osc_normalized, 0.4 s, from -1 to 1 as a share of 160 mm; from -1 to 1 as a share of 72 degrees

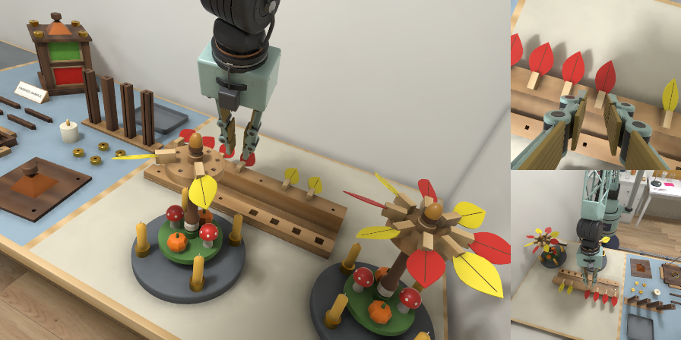R 880 12 127, 36 7 -93, 15 -99 -1, 26. Camera 303 -232 512, 77 26 -58, 42 -90 15

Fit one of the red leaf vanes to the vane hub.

[0.081, -0.024, -0.067, 0.000, -0.002, -0.087, 0.70]
